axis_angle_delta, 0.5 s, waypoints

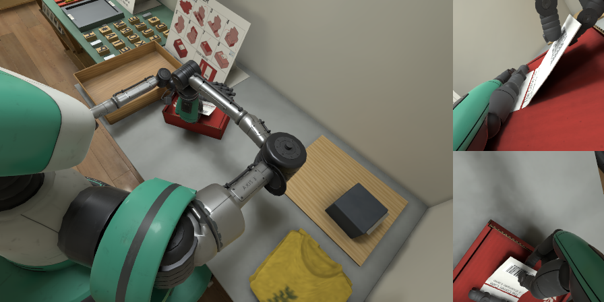R 522 -80 101, 71 2 -71, -71 10 -70, 0, tips 16 38 124, 17 54 125, 7 45 63, -10 43 56, -22 42 51. L 635 -86 11, 13 -43 -89, -27 85 -45, 29, tips 56 -104 74, 26 -144 97, 5 -153 102, -18 -145 97, -40 -123 85. Base. Camera 14 -312 734, 51 12 -85, 30 -95 4

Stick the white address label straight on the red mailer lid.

right position: 0.2 0.0 -0.1; rotation: 0.35 0.92 0.19 0.1; gripper: 1.0; thumb: 0.0 -0.7 0.0; index: -0.3 1.5 0.1; middle: -0.1 -0.1 0.8; ring: 0.0 -0.3 0.7; little: 0.0 -0.2 0.5
left position: 0.0 0.1 -1.2; rotation: 0.96 -0.26 0.06 0.8; gripper: 3.1; thumb: 0.0 0.2 0.3; index: 0.1 0.0 0.1; ring: 0.0 0.0 0.0; little: 0.0 0.1 0.0
base: 0.0 0.0 0.0
